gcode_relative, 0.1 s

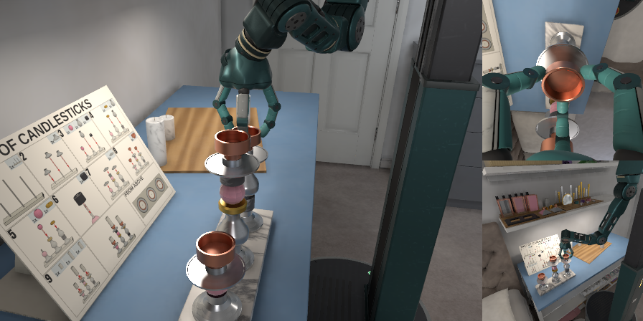R 274 349 990, 0 1 -100, -93 37 0, 52, tips 0 -34 152, 30 17 152, -29 17 152. Base. Camera 112 1040 1285, 21 -87 -45, -97 -24 1

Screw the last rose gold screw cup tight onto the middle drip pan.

G91 G1 X-0.9 Y-0.3 Z0.0 A-0.2 B0.0 C-0.4 S37.0
